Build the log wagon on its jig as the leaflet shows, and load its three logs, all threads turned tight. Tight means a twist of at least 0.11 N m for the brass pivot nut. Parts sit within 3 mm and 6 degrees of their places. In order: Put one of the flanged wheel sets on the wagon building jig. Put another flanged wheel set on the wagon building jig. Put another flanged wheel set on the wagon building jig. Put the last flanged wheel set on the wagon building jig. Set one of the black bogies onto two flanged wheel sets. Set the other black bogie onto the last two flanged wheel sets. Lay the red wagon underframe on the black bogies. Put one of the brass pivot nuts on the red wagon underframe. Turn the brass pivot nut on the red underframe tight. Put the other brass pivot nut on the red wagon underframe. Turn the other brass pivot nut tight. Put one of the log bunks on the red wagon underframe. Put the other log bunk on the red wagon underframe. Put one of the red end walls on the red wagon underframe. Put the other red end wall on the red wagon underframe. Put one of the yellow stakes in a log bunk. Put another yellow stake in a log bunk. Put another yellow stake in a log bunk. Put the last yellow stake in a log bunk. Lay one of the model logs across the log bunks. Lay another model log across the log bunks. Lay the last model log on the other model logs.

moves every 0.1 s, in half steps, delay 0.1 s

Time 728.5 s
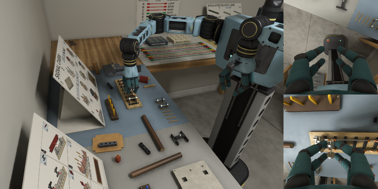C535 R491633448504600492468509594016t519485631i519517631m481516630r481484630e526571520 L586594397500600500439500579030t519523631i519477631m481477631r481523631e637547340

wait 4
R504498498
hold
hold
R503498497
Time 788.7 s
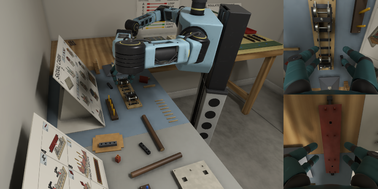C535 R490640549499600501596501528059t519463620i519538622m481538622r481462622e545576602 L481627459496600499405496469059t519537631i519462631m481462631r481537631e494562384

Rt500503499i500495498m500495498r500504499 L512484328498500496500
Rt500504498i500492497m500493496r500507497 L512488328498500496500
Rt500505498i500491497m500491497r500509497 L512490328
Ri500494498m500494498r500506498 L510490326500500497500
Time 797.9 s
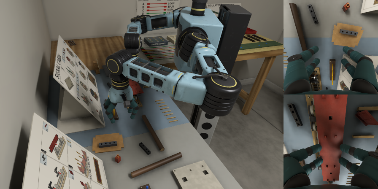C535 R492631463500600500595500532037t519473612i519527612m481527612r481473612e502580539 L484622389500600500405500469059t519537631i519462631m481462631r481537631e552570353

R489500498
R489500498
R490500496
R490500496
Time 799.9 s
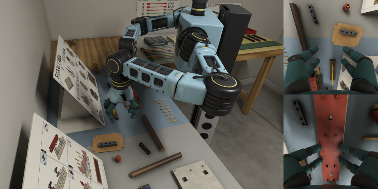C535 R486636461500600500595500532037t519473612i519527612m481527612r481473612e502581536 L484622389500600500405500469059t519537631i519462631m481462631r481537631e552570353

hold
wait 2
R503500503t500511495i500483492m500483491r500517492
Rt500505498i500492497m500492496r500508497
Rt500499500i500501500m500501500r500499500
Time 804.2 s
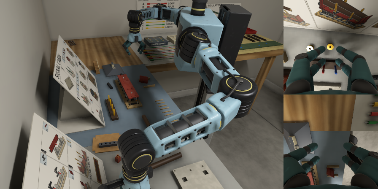C535 R494622535500600500595500532057t519463619i519536619m481536619r481464619e536573599 L497639318500600500460500592026t519521631i519479631m481479631r481521631e564573354

L506510500500506500500
L506510500500506500500
L504510501
L504510501
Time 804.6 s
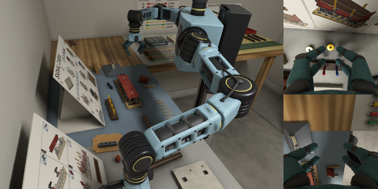C535 R494622535500600500595500532057t519463619i519536619m481536619r481464619e536573599 L497641318500600500463500593026t519521631i519479631m481479631r481521631e564573354

L503510503
L502508501
hold
L502502501
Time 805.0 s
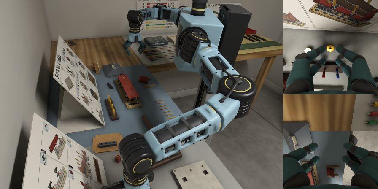C535 R494622535500600500595500532057t519463619i519536619m481536619r481464619e536573599 L498642318500600500464500593026t519521631i519479631m481479631r481521631e563573354

hold
L503500503t500495500i500505500m500505500r500495500
hold
Lt500495500i500506500m500506500r500495500
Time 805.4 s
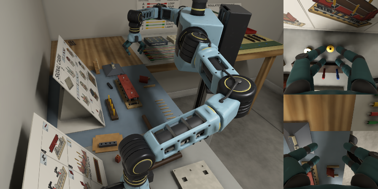C535 R494622535500600500595500532057t519463619i519536619m481536619r481464619e536573599 L497643318500600500464500593022t519519631i519481631m481481631r481519631e563573354

Lt500495500i500505500m500506500r500495500
Lt500495500i500506500m500506500r500495500
Lt500499500i500501500m500506500r500495500
Lm500506500r500495500
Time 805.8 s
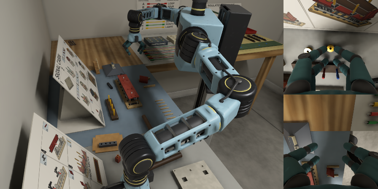C535 R494622535500600500595500532057t519463619i519536619m481536619r481464619e536573599 L498643318500600500464500593015t519515632i519484632m481488631r481513631e563573354

Lt500501499m500506500r500495500
Lm500506500r500495500
Lr500495500
Lt500497499i500505498m500503498r500497498
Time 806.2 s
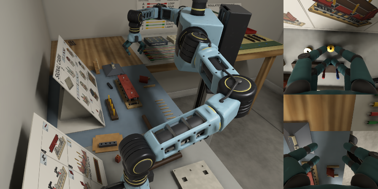C535 R494622535500600500595500532057t519463619i519536619m481536619r481464619e536573599 L498643318500600500464500593016t519516631i519484632m481494632r481508631e563573354

Lt500495499i500508498m500505497r500495497
hold
hold
L502484501
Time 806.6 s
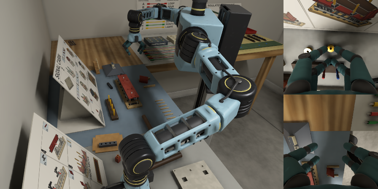C535 R494622535500600500595500532057t519463619i519536619m481536619r481464619e536573599 L498643318500600500464500593014t519515631i519485631m481495631r481507631e563573354

L500468506
L490448523500496500500e509502502
L478434550500492500500
L461430585500482500500
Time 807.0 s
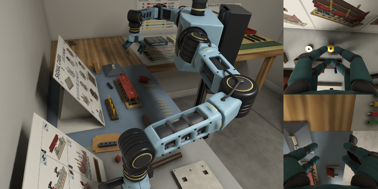C535 R494622535500600500595500532057t519463619i519536619m481536619r481464619e536573599 L497638320500600500463500593014t519515631i519485632m481495631r481507631e564572355

L449434614500472500500
L439444635501456498500
L436454648501444498500e463498494
L436462654501434498500
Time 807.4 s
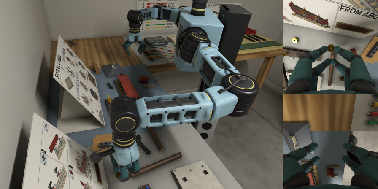C535 R494622535500600500595500532057t519463619i519536619m481536619r481464619e536573599 L488628337500600500448500585014t519515631i519485632m481495631r481507631e564572354

L439468656503428500500
L444474660502424501500
L448478664503422500500
L454482666501422498500
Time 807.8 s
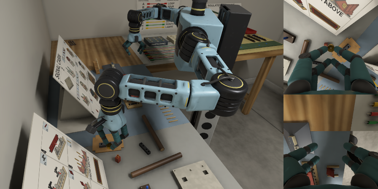C535 R494622535500600500595500532057t519463619i519536619m481536619r481464619e536573599 L478623362500600499419500559014t519515631i519485632m481495631r481507631e556571353

L458486668501422498500
L465488668503422500500
L470490670502422501500
L478492672502424501500
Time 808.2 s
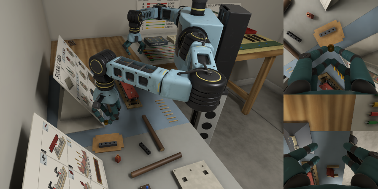C535 R494622535500600500595500532057t519463619i519536619m481536619r481464619e536573599 L471621388500600499402500519014t519515631i519485632m481495631r481507631e542567354

Re498500499 L486494673503424500500e385476538
L493496674503424500500
L500498672503422500500
L507500672500422500500
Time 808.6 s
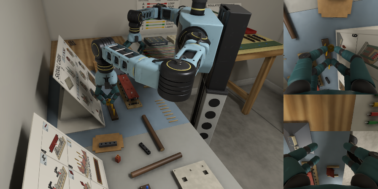C535 R494622535500600500595500532057t519463619i519536619m481536619r481464619e536573599 L468620415500600500403500478014t519515631i519485632m481495631r481507631e524564359

L512502672502422501500e383476589
L518502672502422501500e388474602
L522504670503422500500
L527506671503424500500
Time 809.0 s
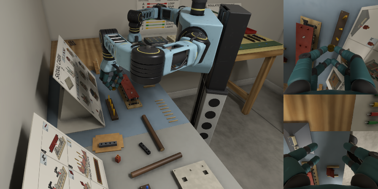C535 R494622535500600500595500532057t519463619i519536619m481536619r481464619e536573599 L469620443499600499421499439014t519515631i519485632m481495631r481507631e505560372

L529508668503430500500
L531512657503444500500
L528512638503458500500
L525514609
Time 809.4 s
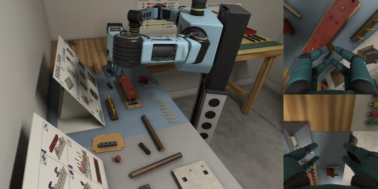C535 R494622535500600500595500532057t519463619i519536619m481536619r481464619e536573599 L473622469500600499448499415014t519515631i519485632m481495631r481507631e490558392

L518514577
L512510545502494501500
hold
L503502505502498501500
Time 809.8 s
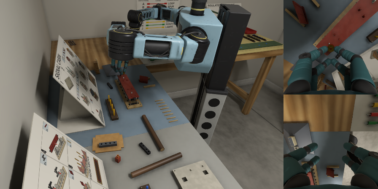C535 R494622535500600500595500532057t519463619i519536619m481536619r481464619e536573599 L476624481500600499455500411014t519515631i519485632m481495631r481507631e485559405

hold
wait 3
L501500498
L501502496
hold
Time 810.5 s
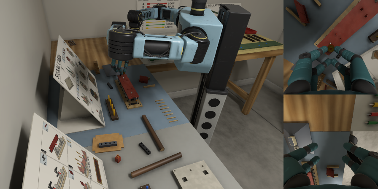C535 R494622535500600500595500532057t519463619i519536619m481536619r481464619e536573599 L476624482500600500456500410014t519515631i519485632m481495631r481507631e485559406

hold
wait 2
L503500500
L503504500
L503510503
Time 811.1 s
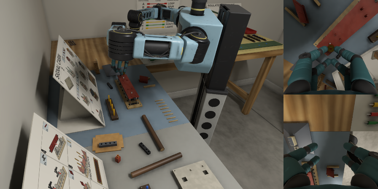C535 R494622535500600500595500532057t519463619i519536619m481536619r481464619e536573599 L476624481500600500456500410014t519515631i519485632m481495631r481507631e485559406

L503512503
L503514503
L502514501
L503514500
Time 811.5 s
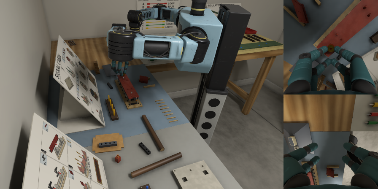C535 R494622535500600500595500532057t519463619i519536619m481536619r481464619e536573599 L476626482500600500456500410014t519515631i519485632m481495631r481507631e485560406

L503514500
L503512500
L501510498
L501508498
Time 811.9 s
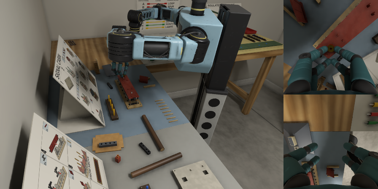C535 R494622535500600500595500532057t519463619i519536619m481536619r481464619e536573599 L476629482500600500456500410014t519515631i519485632m481495631r481507631e485561407

L503508497
L503506497
L501506498
L501504498
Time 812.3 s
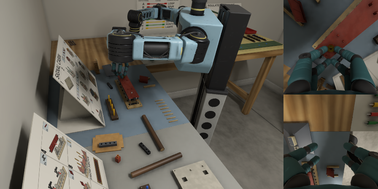C535 R494622535500600500595500532057t519463619i519536619m481536619r481464619e536573599 L476630482500600500456500410014t519515631i519485632m481495631r481507631e485562407

hold
hold
L501500498
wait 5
L501498498
Lt500498499i500503499m500502499r500498499
L501496498t500501500i500499500m500499500r500501500
L501494498502500504500t500503500i500497500m500497500r500503500
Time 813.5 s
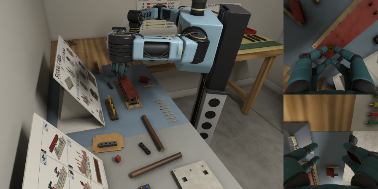C535 R494622535500600500595500532057t519463619i519536619m481536619r481464619e536573599 L476630482500600500456500410014t519515631i519485632m481494631r481508631e485562407

L505492497508498518500t500505500i500495500m500495500r500505500
L507490495517494533500t500506500i500494499m500488500r500510500
L508492494518492537500t500502500i500497499
L507494495515492532500t500499500i500500499
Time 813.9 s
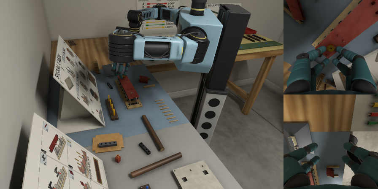C535 R494622535500600500595500532057t519463619i519536619m481536619r481464619e536573599 L476629482489599505457500410025t519521631i519480631m481487631r481514631e485561405

L505498497510492519500t500498500i500501500m500496500
L504502498505492510500r500502500
hold
hold
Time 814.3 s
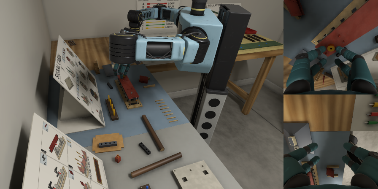C535 R494622535500600500595500532057t519463619i519536619m481536619r481464619e536573599 L477629482478597510461500408023t519519631i519480631m481481631r481519631e486560401

hold
hold
L501502498498504499500t500495500i500505500m500505500r500496500
L501504498498510499500
L502504501498520499500m500504500r500496500
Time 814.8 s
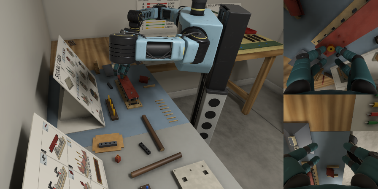C535 R494622535500600500595500532057t519463619i519536619m481536619r481464619e536573599 L477629481478597509461500408019t519517631i519482631m481483631r481518631e486560401

L503502503500534500500t500497499i500504499m500503499r500497499
L506500505500556500500t500495498i500509497m500507497r500493497
L508500507501580498500t500494497i500510496m500508496r500492497
L512500508501606498500t500494498m500507498e508500478
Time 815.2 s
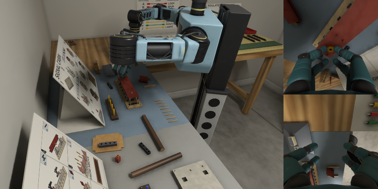C535 R494622535500600500595500532057t519463619i519536619m481536619r481464619e536573599 L477630482481597513442500418014t519515631i519485631m481489630r481513629e487561400

L515500507501628498500i500509497
L519500506503642500500
L520498504503650500500
L520498499503652500500t500495498i500508497m500499500r500500501
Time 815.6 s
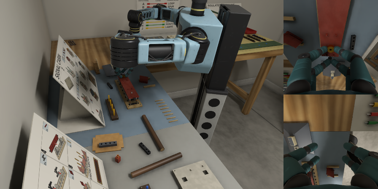C535 R494622535500600500595500532057t519463619i519536619m481536619r481464619e536573599 L480630484495597522403501474013t519514631i519485631m481493628r481508628e488562397

L520500496503652500500t500496499i500507498r500501501
L519500493503652500500i500506498m500497501r500502501
L518500489503654500500t500497499i500505498r500503501e489510528
L516500485503654500500m500497501
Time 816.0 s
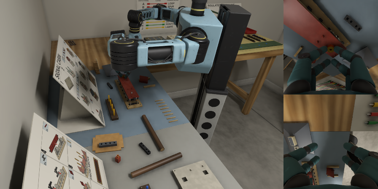C535 R494622535500600500595500532057t519463619i519536619m481536619r481464619e536573599 L483630483513597519416501555014t519514631i519485631m481492629r481509629e488564397

L513500482501654498500
L509500481501652498500
L504498480501652498500i500506498m500501500r500499500
L500498479501652498500t500496499i500507498m500502499r500498499
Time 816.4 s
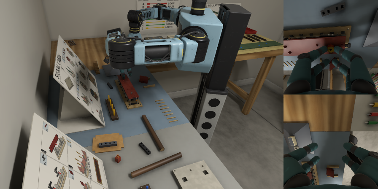C535 R494622535500600500595500532057t519463619i519536619m481536619r481464619e536573599 L485630480524597503486500599014t519515631i519485631m481490629r481511630e486566403

L497498479500652500500t500495499i500508498m500503499
L493498481500652500500e493486539
L490500484500652500500i500507498m500501500
L486500488501652498500t500496499i500506498m500499501r500501501
